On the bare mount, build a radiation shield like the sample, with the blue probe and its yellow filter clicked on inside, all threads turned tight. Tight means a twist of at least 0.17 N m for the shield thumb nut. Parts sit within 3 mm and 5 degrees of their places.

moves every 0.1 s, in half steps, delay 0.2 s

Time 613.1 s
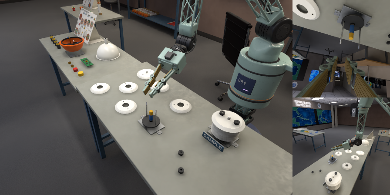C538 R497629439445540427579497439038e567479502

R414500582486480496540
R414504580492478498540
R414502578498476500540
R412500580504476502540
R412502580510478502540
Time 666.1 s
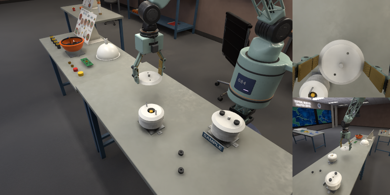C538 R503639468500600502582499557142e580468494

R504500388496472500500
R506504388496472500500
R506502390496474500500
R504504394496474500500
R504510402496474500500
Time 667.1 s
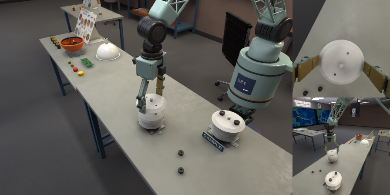C538 R505642425500600500553500585142e580478468

R498500502
hold
R500510500
R500516500
R500522500
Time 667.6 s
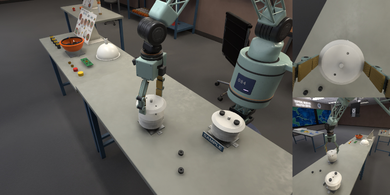C538 R505643425500600500553500585142e580478469

R500520500
R500524500
R500532500
R500532500
R500524500
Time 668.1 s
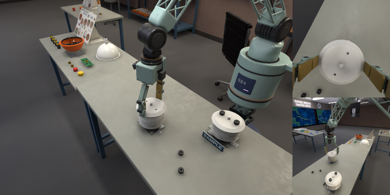C538 R505651425500600500553500585142e577482467

hold
R500502500
hold
hold
R500500500500500500513
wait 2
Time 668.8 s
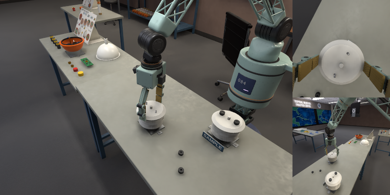C538 R505653425500600500553500585142e576483466

hold
hold
hold
R500490500
R500472500
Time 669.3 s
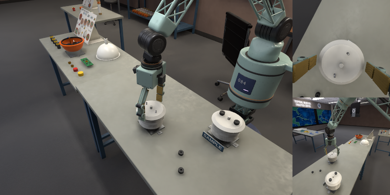C538 R505653425500600500553500585155e576483466

R512454486500496500500
R532448458500492500500
R550458430500488500460
R560476414502486500460
R566492406502484498460
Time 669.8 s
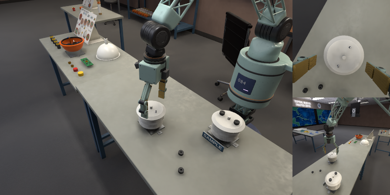C538 R510643417499600499549501587155e583477464

R568500404500484498460
R568504404498482498460
R566510406498482498460
R560530412498482498460
R552550424498480498460
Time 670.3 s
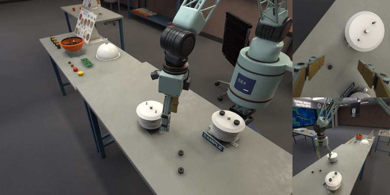C538 R527642393500600501535499594098e593478450

R540570444498480498460
R526584462496482500470
R514580480496486500500
R506564492496490500500
R502542498498494500500
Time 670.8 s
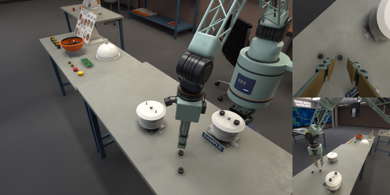C538 R537661379500600501519499598040e594489436

R500520502498496500500
hold
hold
hold
R500518500
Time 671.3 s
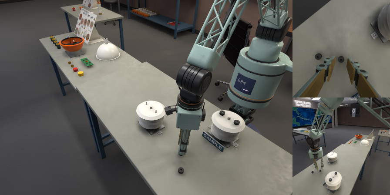C538 R537665379500600500516500599040e592492435

R500536500
R500546498
R498536500
R498520500498502500500
R500508500
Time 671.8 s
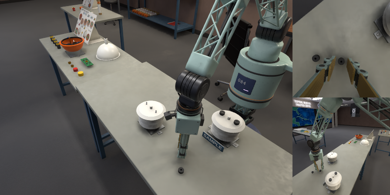C538 R537673379500600500516500599040e589497432

hold
R500498500500500500478
hold
hold
hold
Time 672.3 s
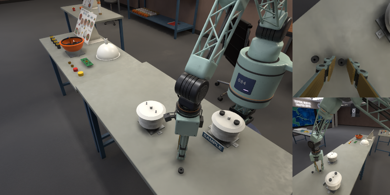C538 R537674379500600500517500599025e589497432

hold
hold
R500500500500500500494
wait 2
R500484500
R500464500500498500500
R500434502
R498414504500496500500
